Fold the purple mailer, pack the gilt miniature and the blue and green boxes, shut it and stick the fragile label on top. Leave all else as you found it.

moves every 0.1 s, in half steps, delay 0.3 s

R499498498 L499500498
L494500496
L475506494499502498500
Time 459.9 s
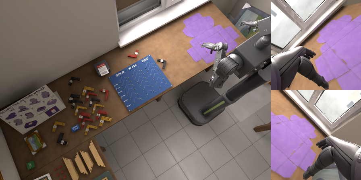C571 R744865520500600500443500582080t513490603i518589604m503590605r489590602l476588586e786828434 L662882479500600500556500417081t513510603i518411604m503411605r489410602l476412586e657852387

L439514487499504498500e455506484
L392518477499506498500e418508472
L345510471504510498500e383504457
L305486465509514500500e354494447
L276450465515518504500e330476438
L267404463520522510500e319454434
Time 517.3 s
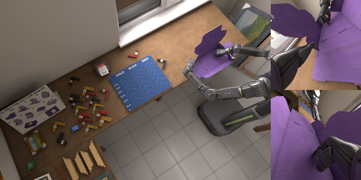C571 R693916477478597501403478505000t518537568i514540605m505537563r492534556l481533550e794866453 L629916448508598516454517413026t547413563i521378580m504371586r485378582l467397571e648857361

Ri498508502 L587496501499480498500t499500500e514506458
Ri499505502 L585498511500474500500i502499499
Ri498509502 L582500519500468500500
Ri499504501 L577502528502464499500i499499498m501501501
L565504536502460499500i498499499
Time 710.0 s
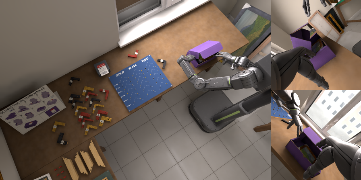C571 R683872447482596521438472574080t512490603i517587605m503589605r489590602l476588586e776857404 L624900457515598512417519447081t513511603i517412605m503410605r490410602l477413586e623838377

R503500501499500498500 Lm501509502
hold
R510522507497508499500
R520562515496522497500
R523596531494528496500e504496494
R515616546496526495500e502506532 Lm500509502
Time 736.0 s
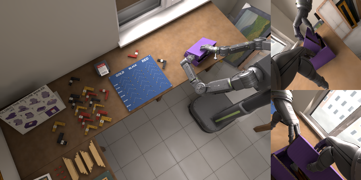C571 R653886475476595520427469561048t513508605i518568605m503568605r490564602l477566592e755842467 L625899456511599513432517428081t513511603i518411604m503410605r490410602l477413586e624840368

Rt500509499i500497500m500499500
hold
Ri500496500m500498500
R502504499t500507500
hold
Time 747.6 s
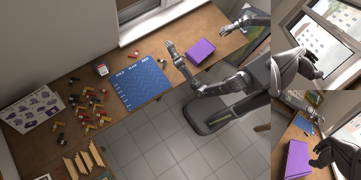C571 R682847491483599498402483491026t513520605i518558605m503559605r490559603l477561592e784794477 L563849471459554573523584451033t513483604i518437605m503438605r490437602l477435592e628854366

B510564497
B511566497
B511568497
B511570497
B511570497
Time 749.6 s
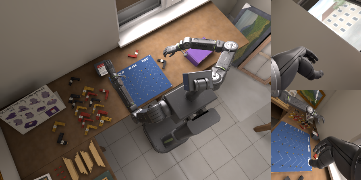C571 R562847444484599499402483495026t513520605i518558605m503559605r490559603l477561592e664794425 L443849430463554575521584450033t513483604i518437605m503438605r490437602l477435592e503854322

B501507500
hold
hold
hold
hold
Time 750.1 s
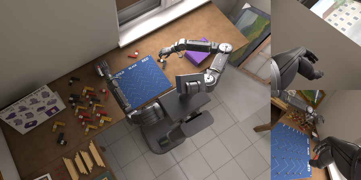C571 R555847441484599499401484495026t513520605i518558605m503559605r490559603l477561592e654794422 L435849427463554575521584450033t513483604i518437605m503438605r490437602l477435592e493854319

hold
hold
R501506497e498510501 L501506497e498508501
R501522497e498524501 L501520497e498522501
R501540497e498540501 L501540497e498538501
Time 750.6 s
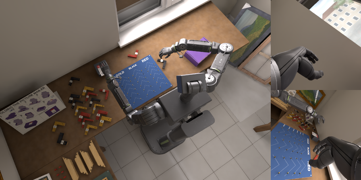C571 R555847442483599499402483495026t513520605i518558605m503559605r490559603l477561592e654794422 L436849428463554575521584450033t513483604i518437605m503438605r490437602l477435592e493854319

R499556498e496552502 L499558498e495548498
R499564498e496558502 L499564498e492552497
R499562498e498560501 L499564498e494554496
R501560497e498560501 L501560497e495554498
R501554497e498556501 L501554497e498554501
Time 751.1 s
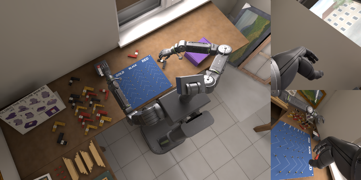C571 R555854442483599499402483495026t513520605i518558605m503559605r490559603l477561592e654799422 L436856427463554575521584450033t513483604i518437605m503438605r490437602l477435592e493858319

R501552497e498556501 L501552497e499554503
R501552497e498554501 L501552497e499554503
R501548497e498554501 L501548497e502554504
R499538498e500548500 L501538497e506554508
Le506538508
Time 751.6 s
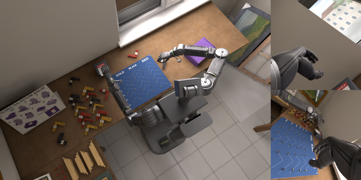C571 R555866442483599499402483495026t513520605i518558605m503559605r490559603l477561592e654811422 L436868427463554575521584450033t513483604i518437605m503438605r490437602l477435592e492870318

hold
hold
hold
L498506496
R501500497 L497540488502498499500
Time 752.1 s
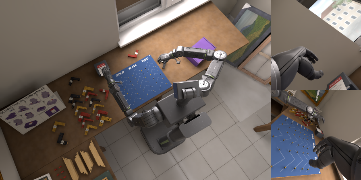C571 R555872442483599499402483495026t513520605i518558605m503559605r490559603l477561592e654819422 L436874427463554575521584450033t513483604i518437605m503438605r490437602l477435592e493879319

L495578476505498497500
L492608464505496497500
L488620459508496498500
L484610475510496502500
L482592491513498505500
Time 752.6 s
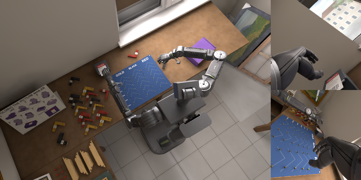C571 R556872442483599499402483495026t513520605i518558605m503559605r490559603l477561592e654819422 L436881426463553576522585451033t513483604i518437605m503438605r490437602l477435592e490878315

L487556501
hold
hold
L499500498
hold
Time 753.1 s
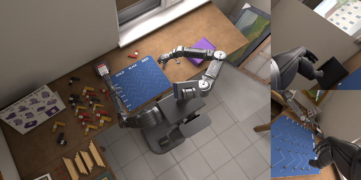C571 R555872442483599499402483495026t513520605i518558605m503559605r490559603l477561592e654819422 L432900423460547579521588458033t513483604i518437605m503438605r490437602l477435592e478872313

hold
L502500499
L499500503
L494500511
L488500521500502500500
L486500526
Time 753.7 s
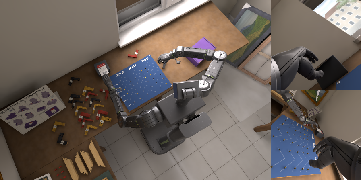C571 R555872442483599499402483495026t513520605i518558605m503559605r490559603l477561592e654819422 L432900423460547579521588458033t513483604i518437605m503438605r490437602l477435592e477872314

L485500529
L483500530
L487498524
hold
L498498505
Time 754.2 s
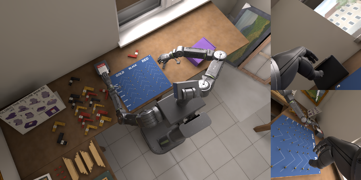C571 R555872442483599499402483495026t513520605i518558605m503559605r490559603l477561592e654819422 L430901428461547579521588458033t513483604i518437605m503438605r490437602l477435592e476870320

hold
Lt500496500i500506500m500504500r500505500l500505500
hold
Lt500496500i500506499m500504500r500505500l500505500
Lt500497500i500506499m500504500r500505500l500505500
